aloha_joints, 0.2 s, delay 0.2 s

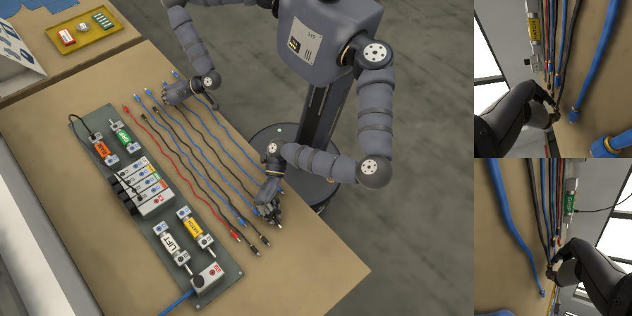R joints 85 41 -129 118 18 -101 74, 479 -319 22, 7 -79 -61, 100 7 2, 0, tips 14 36 124, 16 59 126, 7 44 65, -10 40 58, -21 41 52. L joints 73 47 -112 116 10 -100 61, 494 320 22, 8 79 -61, -100 9 -2, 1, tips 15 -36 124, 16 -58 126, 6 -44 65, -9 -41 58, -21 -40 52. Torso joints 669. Base. Camera 906 605 1155, -35 -40 -85, -78 63 2
[1.271, 0.816, -1.962, 2.017, 0.178, -1.744, 1.073, 0.01, 0.015, -0.036, 0.124, 0.016, -0.058, 0.126, 0.006, -0.044, 0.065, -0.009, -0.041, 0.058, -0.021, -0.040, 0.052, 1.478, 0.722, -2.245, 2.053, 0.323, -1.754, 1.298, 0.00, 0.014, 0.036, 0.124, 0.016, 0.059, 0.126, 0.007, 0.044, 0.065, -0.010, 0.040, 0.058, -0.021, 0.041, 0.052, 0.669, 0.000, 0.000, 0.000]

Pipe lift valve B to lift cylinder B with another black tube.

[1.393, 0.936, -1.827, 2.103, 0.471, -1.643, 1.006, 0.00, 0.016, -0.050, 0.120, 0.018, -0.043, 0.121, 0.006, -0.045, 0.064, -0.010, -0.042, 0.057, -0.021, -0.042, 0.051, 1.613, 0.847, -2.100, 2.134, 0.579, -1.631, 1.197, 0.00, 0.016, 0.051, 0.119, 0.019, 0.044, 0.120, 0.007, 0.045, 0.064, -0.010, 0.041, 0.057, -0.021, 0.041, 0.052, 0.672, 0.000, 0.000, 0.000]
